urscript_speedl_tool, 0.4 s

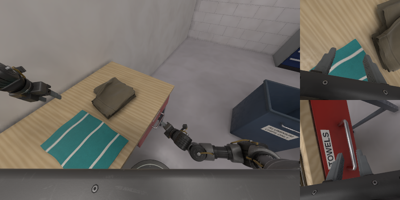R 101 684 305, -36 61 71, 57 74 -34, 28. L -506 398 323, -8 94 33, 97 0 23, 61. Base. Head 0 52. Camera 1417, 0 79 62, 100 0 0

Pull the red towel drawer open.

speedl(in_tool([0.001, 0.000, 0.024, 0.00, 0.00, 0.00]), a=5) # right
rq_move(190) # right
speedl(in_tool([0.000, 0.000, 0.000, 0.00, 0.00, 0.00]), a=5) # left
rq_move(114) # left
set_base([0.000, 0.000, 0.000])
set_head([0.00, 0.00])
